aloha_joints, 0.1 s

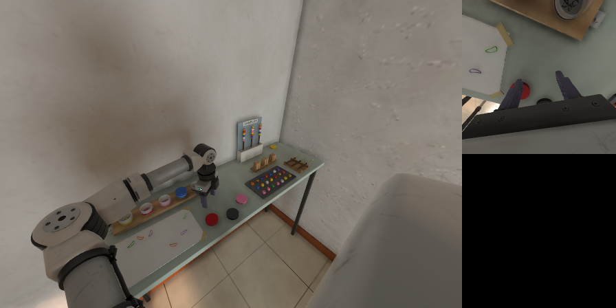R joints -18 96 87 100 84 92 65, 672 -277 47, 1 0 -100, 54 -84 0, 66. Torso joints 538. Base. Camera 241 -56 551, 67 -54 -51, -62 -78 0
[-0.308, 1.673, 1.518, 1.752, 1.466, 1.605, 1.128, 0.60, 0.538, 0.000, 0.000, 0.000]

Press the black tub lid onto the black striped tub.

[-0.263, 1.669, 1.524, 1.835, 1.466, 1.591, 1.002, 0.60, 0.538, 0.000, 0.000, 0.000]
